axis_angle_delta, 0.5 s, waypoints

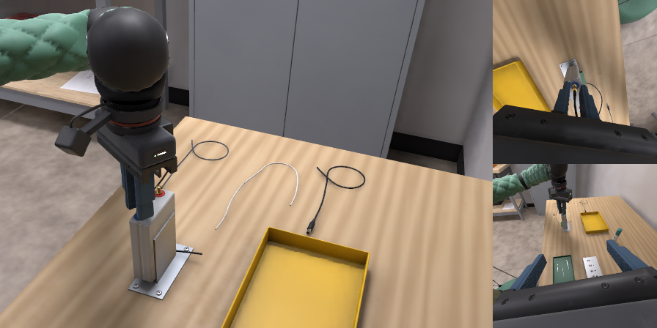R 618 -123 296, 19 87 -46, 97 -11 21, 110. L 632 281 136, 0 0 -100, -82 58 0, 18. Camera 877 -197 553, -18 81 -55, 97 26 6

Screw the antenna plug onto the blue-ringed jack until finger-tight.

right position: 0.0 0.0 0.0; rotation: 0.53 -0.83 -0.18 0.1
left position: 0.0 0.0 0.0; rotation: 0.01 0.00 1.00 23.2; gripper: 1.5
